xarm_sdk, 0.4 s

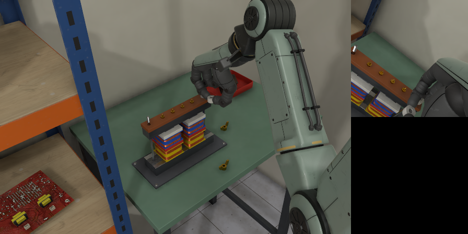R 566 -64 974, 0 -1 -100, 98 19 0, 4, tips 22 38 128, 24 70 131, 8 53 77, -13 50 68. Base. Camera 2 288 1440, 72 -33 -61, -45 -89 -6
arm.set_servo_cartesian([565.7, -63.5, 973.6, 179.8, 0.5, 101.2])
arm.set_gripper_position(30)
arm.move_thumb(22.4, 38.4, 128.3)
arm.move_index(24.5, 69.8, 130.6)
arm.move_middle(8.2, 53.5, 76.5)
arm.move_ring(-13.5, 50.5, 68.1)
base.move(0.0, 0.0, 0.0)

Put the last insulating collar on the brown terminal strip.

arm.set_servo_cartesian([581.8, 29.1, 988.7, 179.9, 0.2, 101.4])
arm.set_gripper_position(0)
arm.move_thumb(22.7, 43.5, 126.6)
arm.move_index(25.4, 64.2, 128.0)
arm.move_middle(8.2, 53.3, 76.6)
arm.move_ring(-13.5, 51.9, 67.7)
base.move(0.1, 0.0, 0.0)
